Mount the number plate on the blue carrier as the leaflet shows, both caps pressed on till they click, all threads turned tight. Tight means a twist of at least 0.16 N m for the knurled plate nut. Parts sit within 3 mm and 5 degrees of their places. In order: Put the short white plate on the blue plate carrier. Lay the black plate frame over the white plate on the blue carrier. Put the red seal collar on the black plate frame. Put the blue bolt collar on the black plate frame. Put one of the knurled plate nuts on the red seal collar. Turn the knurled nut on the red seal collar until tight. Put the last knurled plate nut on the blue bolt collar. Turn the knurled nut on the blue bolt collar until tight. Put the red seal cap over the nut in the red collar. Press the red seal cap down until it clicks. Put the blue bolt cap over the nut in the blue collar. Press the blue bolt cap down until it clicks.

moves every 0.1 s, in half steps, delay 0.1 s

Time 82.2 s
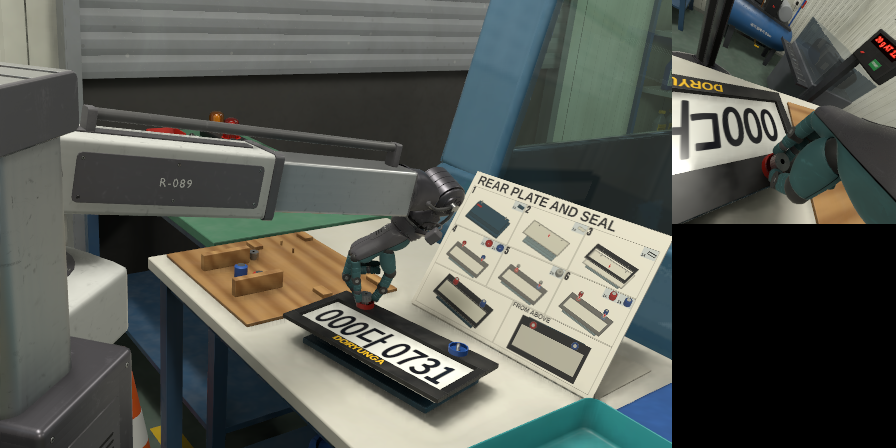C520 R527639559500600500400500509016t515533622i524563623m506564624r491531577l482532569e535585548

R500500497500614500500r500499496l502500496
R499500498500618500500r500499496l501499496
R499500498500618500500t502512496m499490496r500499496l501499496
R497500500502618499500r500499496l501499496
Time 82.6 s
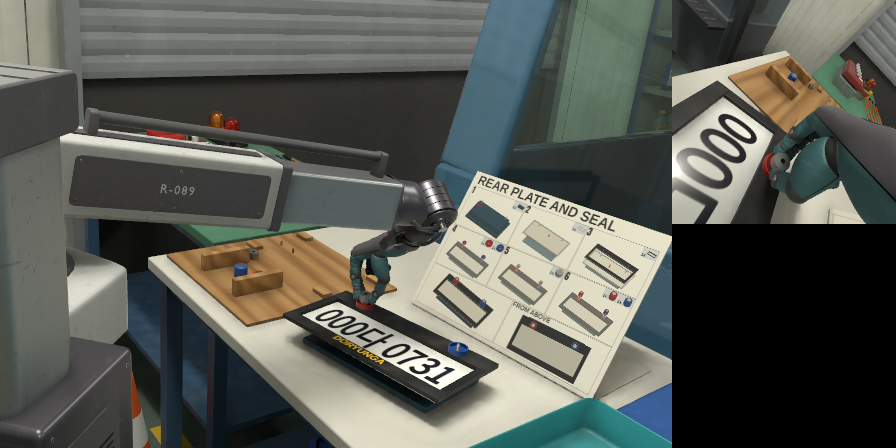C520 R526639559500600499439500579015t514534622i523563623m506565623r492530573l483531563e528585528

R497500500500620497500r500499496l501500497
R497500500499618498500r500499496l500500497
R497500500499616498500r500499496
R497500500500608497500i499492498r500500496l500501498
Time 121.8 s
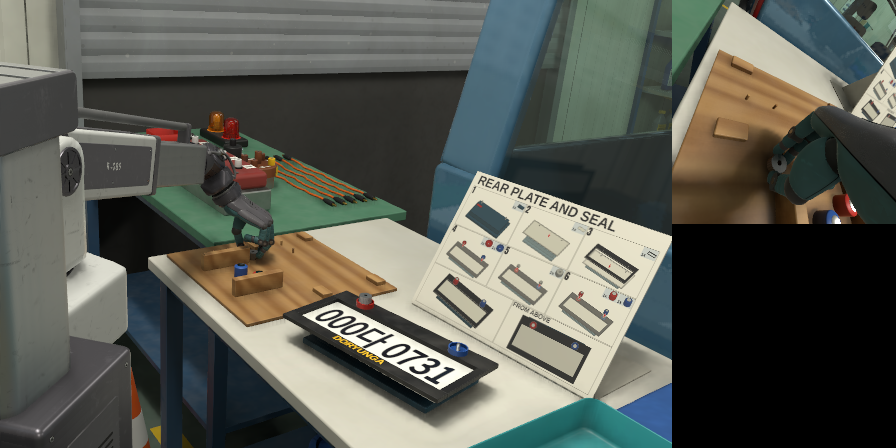C520 R468651632500600500599500511017t515530622i524563623m507560623r491531578l482532570e437596602

R500488500i499495499m499496498r500499496
R500464500t501509498m499495498r500499496l502499496
R501444502r500499496l501499496
R503432500r500499496l501499496
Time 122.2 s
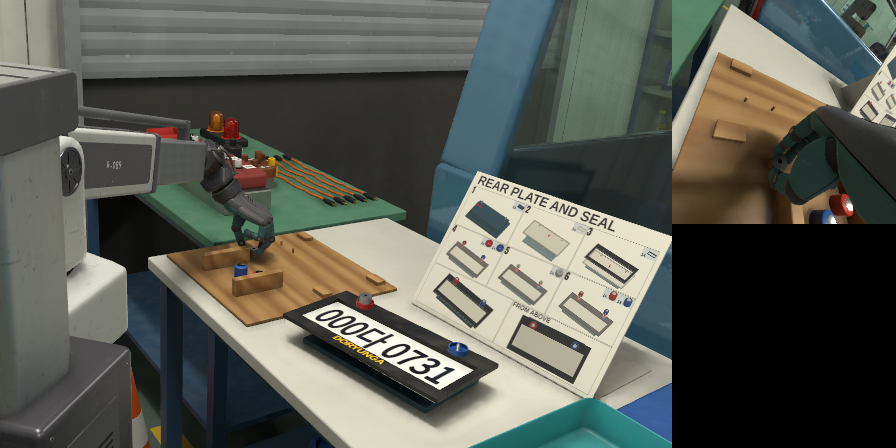C520 R468648632500600500599500511015t515532621i523564623m506561623r492530575l483531566e437593602

R513428487r500499496l501499496
R531432465t501511496i499494499m500495498r500499496l501500497
R549444446500490500500t501512496i499493499m500494498r500499496
R562462430500476500500t501513495r500499496l500501498
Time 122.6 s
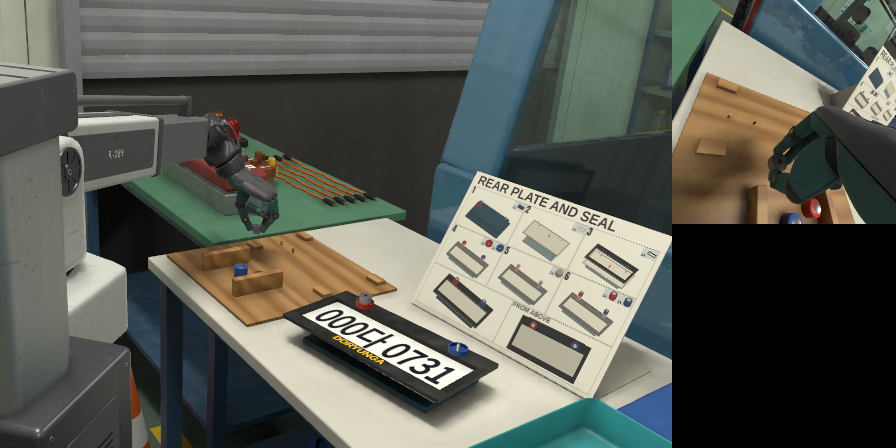C520 R471634629500600500599500511015t515532622i523563623m506561623r492529570l484530560e439580598

R570478421500462500500r500499496
R572488417500450500500m500494497r500500496l500501498
R572494417502442499500
R571496419502440499500
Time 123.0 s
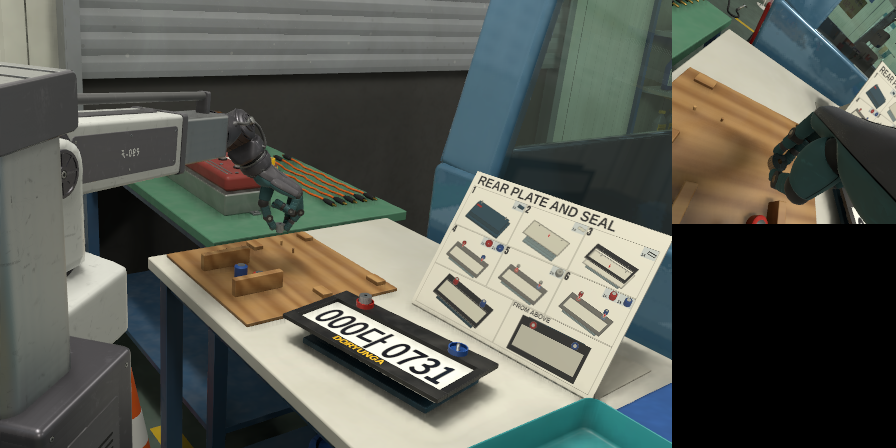C520 R483628616500600500595500531014t515533622i523563623m506560623r492528567l483531558e453575577

R574496419500440500500
R574496419500438500500t501512496r500501498
R574496419500440497500
R572494417500440497500
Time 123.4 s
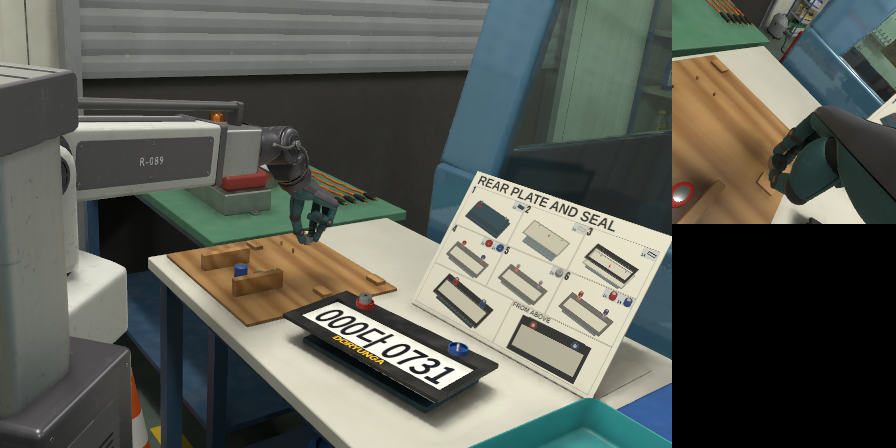C520 R500627596499600500568501573014t515532622i523563623m506560622r492528565l483531557e471574552

R572496420500438500500
R572496420500438500500
R572496420500438500500
R570496421500440500500
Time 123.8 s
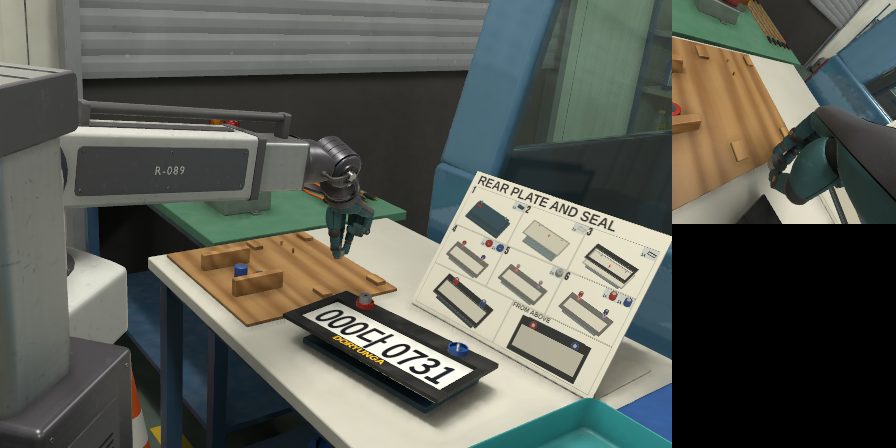C520 R515626578500600500530500595014t515532622i523563623m506560622r492529564l483531556e493573533

R572496420499438498500
R572496420499438498500
R572498420498438501500
R570498421498438501500
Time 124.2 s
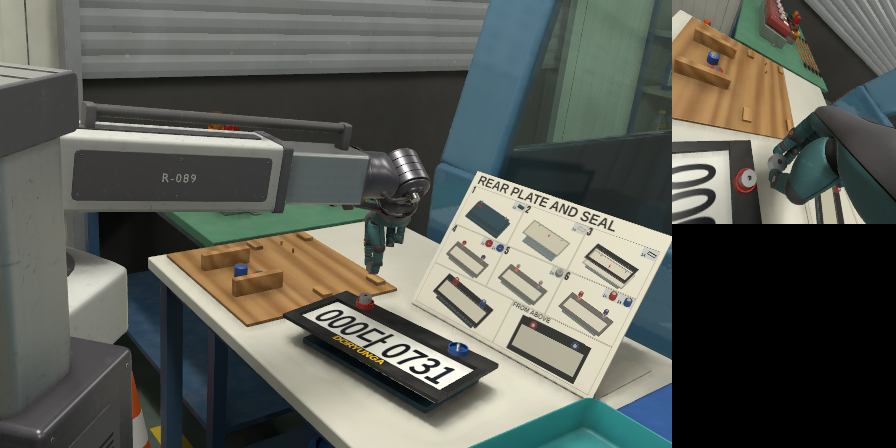C520 R531625561501600501486499599014t515532622i523563623m506560622r492529564l483531556e517573520

R572496420497438500500
R572496420497440500500
R570498421497440500500
R570498421497438500500
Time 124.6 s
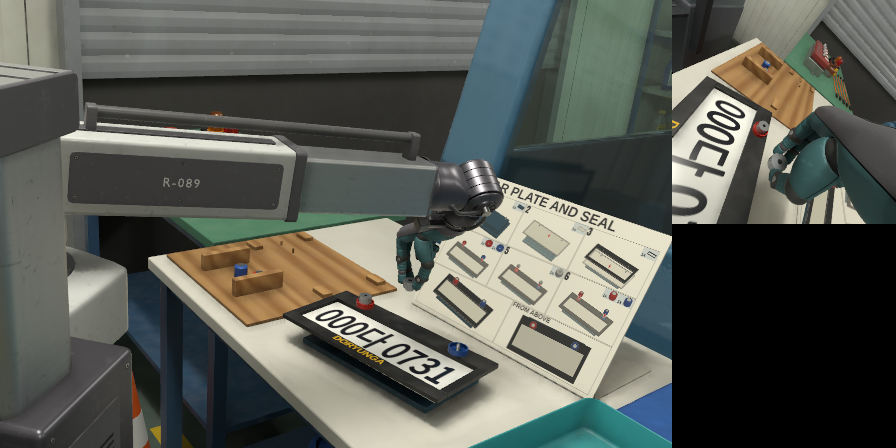C520 R546624543500600502445499583014t515532622i523563623m506560622r492529564l483531556e541572511

R567498424496440501500
R562498430496446501500
R547508447496458498500
R526524475496476498500
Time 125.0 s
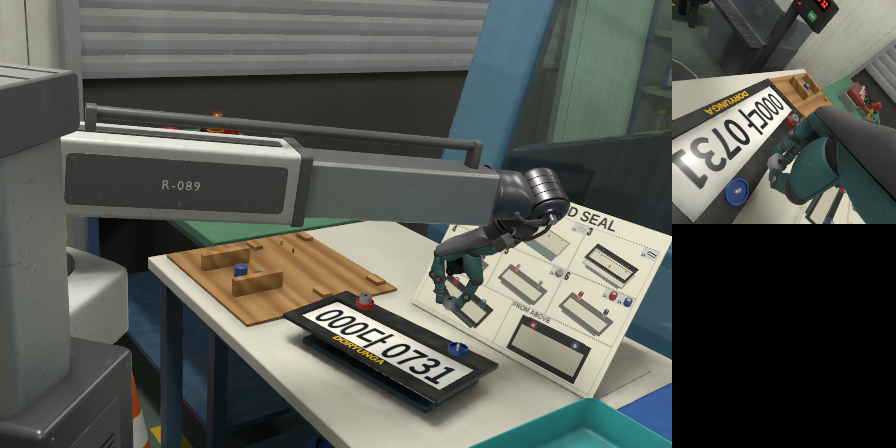C520 R560624527500600502415499553014t515532622i523563623m506560622r492529564l483531556e562572506

R508528494
hold
hold
hold
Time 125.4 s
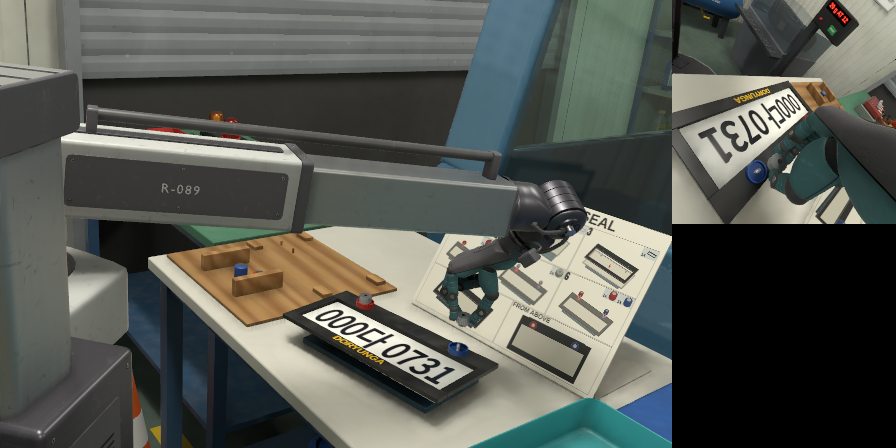C520 R564628523500600501410500544014t515532622i523563623m506560622r492529564l483531556e567576506

R498500501t500512496m500495498
hold
hold
R498500504
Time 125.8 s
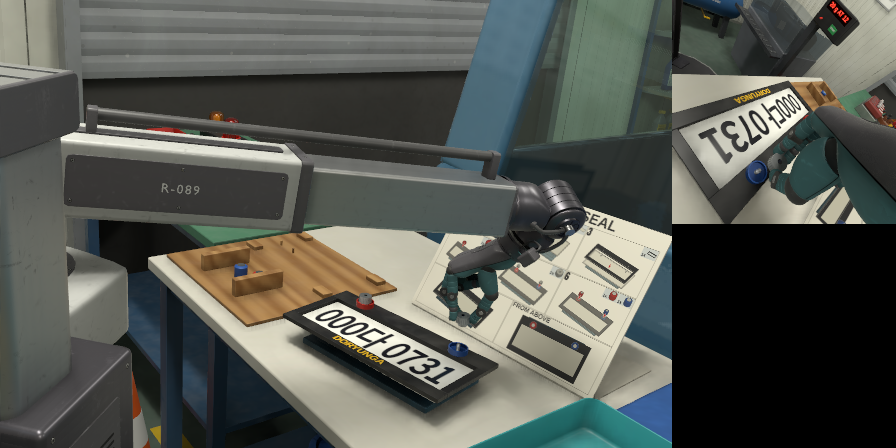C520 R564628523500600500410500544014t514532622i523563623m507560622r492529564l483531556e567576506

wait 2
R498498501
hold
R498500501498498501500
R500506500497498505500
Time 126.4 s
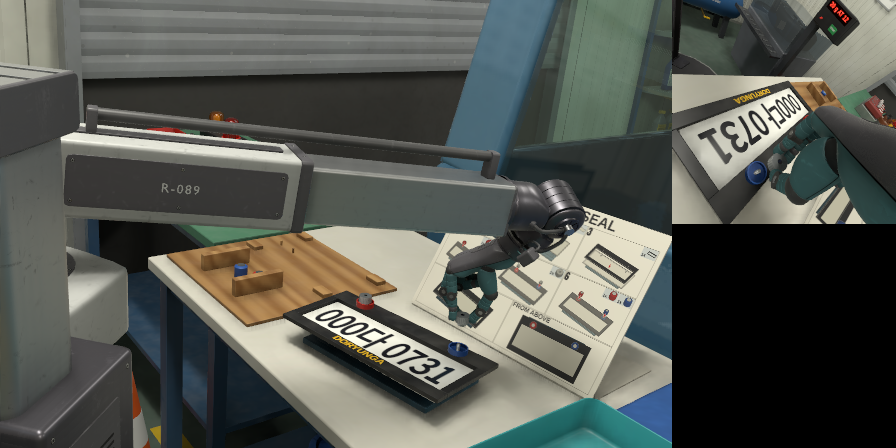C520 R563628523500600500410500544014t514532622i523562623m507561622r492529564l483531556e566575506

R500514497493500508500
R499522498
R498526501497500502500
R500524503
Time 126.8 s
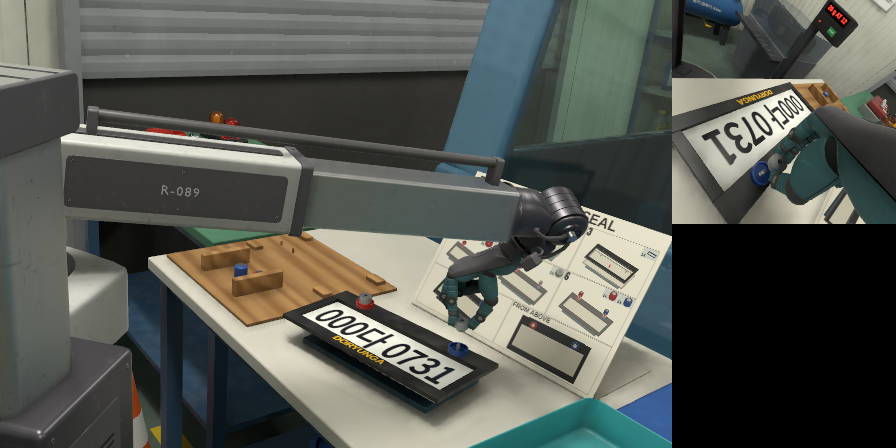C520 R563631522496600497410498544014t514532622i523562623m507561622r492529564l483531556e568579507

R500522503
R498518501
R498514501
R500514503
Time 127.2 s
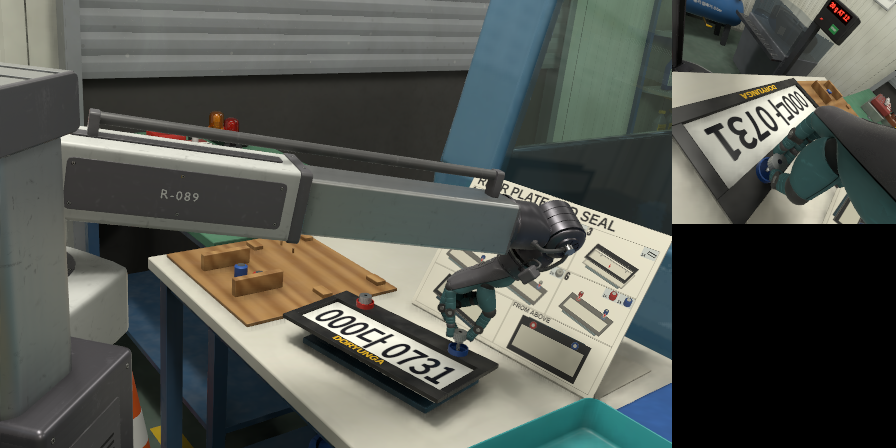C520 R563636522496600496410498543014t514532622i523562623m507561622r492529564l483531556e569583507

R500514503
hold
R498502501t502512496i500493498m499494498
hold
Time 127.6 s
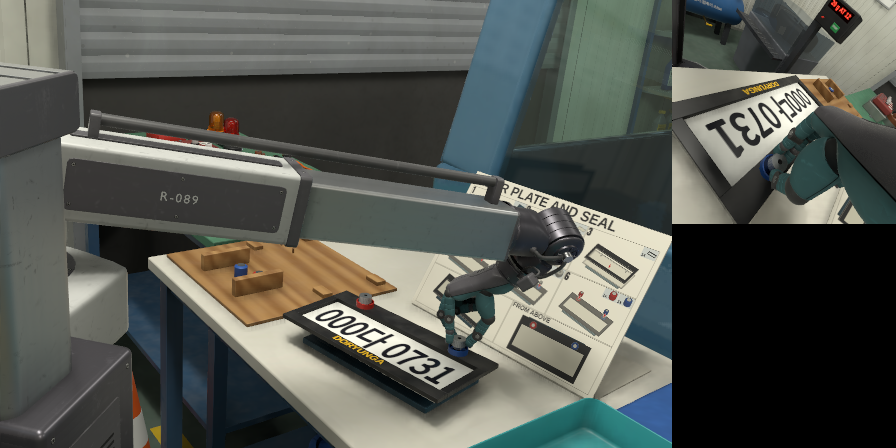C520 R563638522496600497410498543014t514532622i523563623m507561623r492529564l483531556e569585507

hold
R502500499500548500500
R502500496500598500500
R501498494500618500500
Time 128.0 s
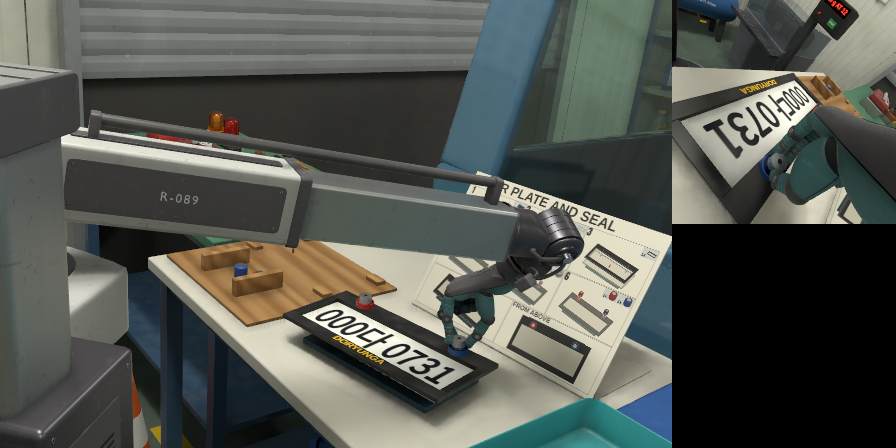C520 R564638522496600497416498554014t514533621i525563623m506561623r492529564l483531556e568585504

R499498496500620500500t503511497i498492498
R498498497500620500500
R495498497500620500500
R495500497499620498500
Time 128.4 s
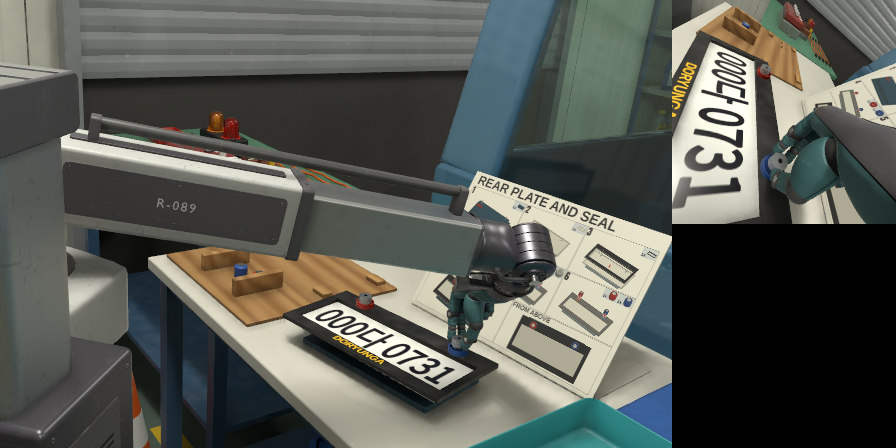C520 R564638522494600501487498599014t514533622i524563623m506561623r492529564l483531556e550585488

R493500498499620498500
R494498499500614497500t504509497m500492497
R493498501500608497500
R494500502499602498500
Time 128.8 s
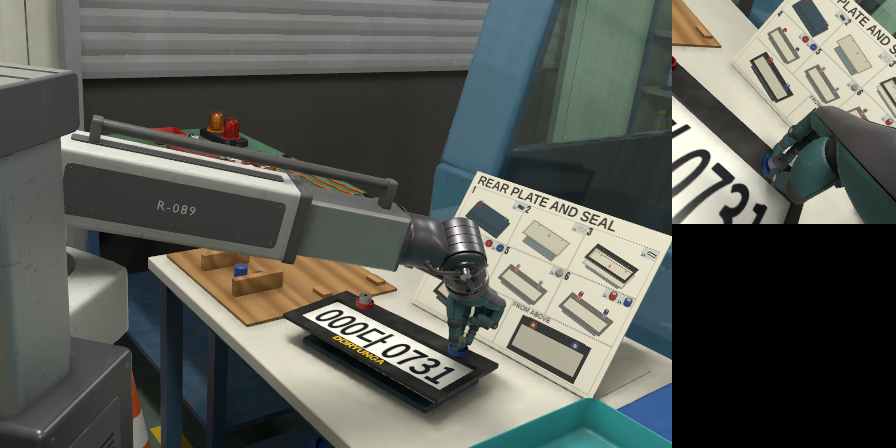C520 R563638521497600505567499575014t515534622i524564623m506562623r492529564l483531556e526584489

R492500503499596498500
R494500505499592498500
R495500507499596498500
R495500507497602500500t501509497i498490498
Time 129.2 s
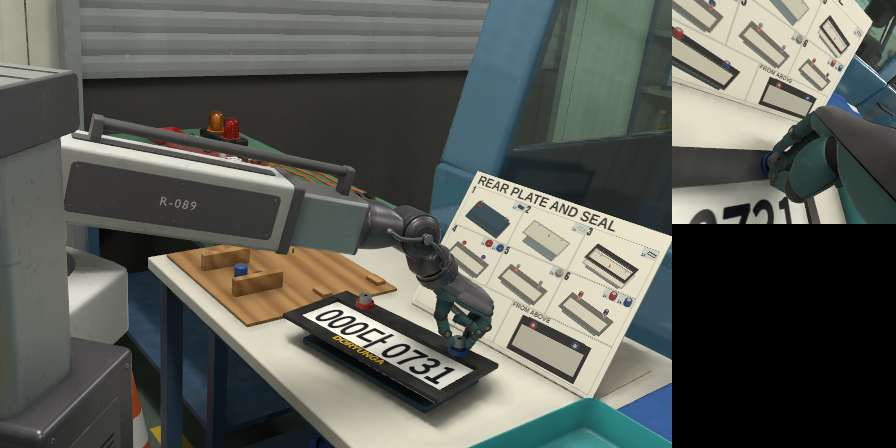C520 R563638521500600506599499513014t516534622i524564623m506561623r492529564l483531556e513584501

R496500508497610500500
R496500508497616500500
R499500508497620500500
R499500508498620501500
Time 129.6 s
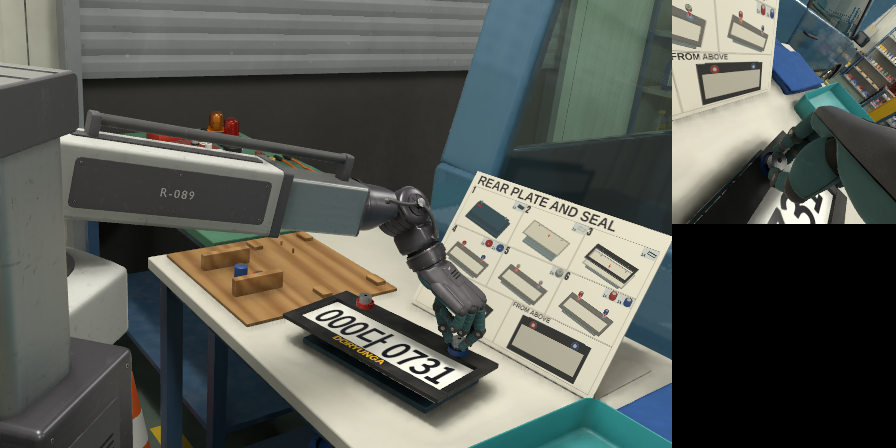C520 R562638521504600504579499439014t516533622i524564623m506561623r492529564l483531556e515584521

R501500507498622501500
R502500509497620502500
R502500506497620502500
R502500503500618503500
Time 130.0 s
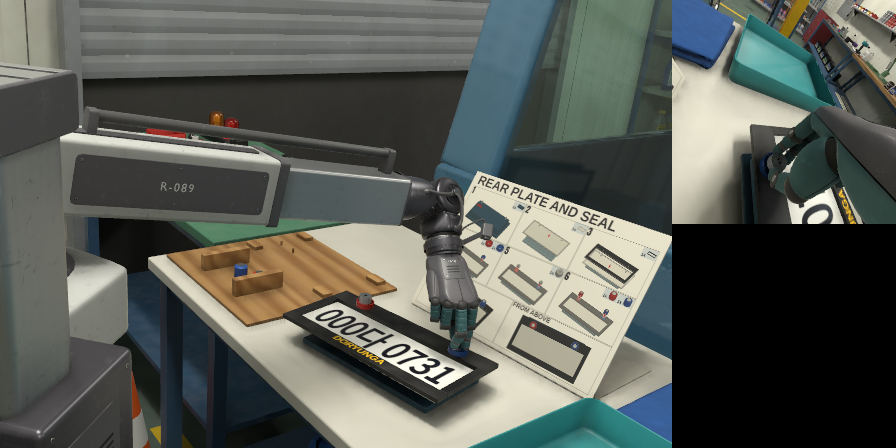C520 R562638522506600499504499400014t515533622i524563623m506560623r492529564l483531556e534585536

R502500503500582503500
Rt501512496i498493498m500495498
R501500502498508501500
hold
